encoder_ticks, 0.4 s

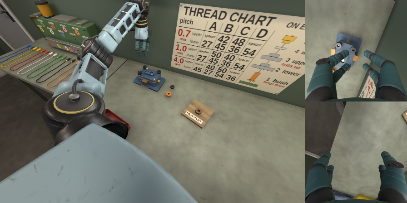R joints 168 50 -147 116 -47 87 172, 376 -249 270, -1 0 -100, 66 75 -1, 112, tips 19 -66 131, 19 66 131, -19 66 131, -19 -66 131. L joints 71 63 -41 62 -114 112 25, 490 544 169, 0 0 -100, 82 57 0, 33, tips 18 25 131, 19 -24 131, -19 -24 131, -19 25 131. Torso joints 683. Base. Head 47 52. Camera 104 55 515, 42 44 -79, 73 -68 0
3960,2614,380,3368,1514,3034,4005,112,19,-66,131,19,66,131,-19,66,131,-19,-66,131,2851,2763,1581,2756,751,3328,2338,33,18,25,131,19,-24,131,-19,-24,131,-19,25,131,683,0,0,2048,2580,2645

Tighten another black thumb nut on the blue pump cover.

3960,2614,380,3368,1514,3034,4005,112,19,-66,131,19,66,131,-19,66,131,-19,-66,131,2789,2754,1630,2753,727,3306,2996,33,18,25,131,19,-24,131,-19,-24,131,-19,25,131,683,0,0,2048,2580,2645
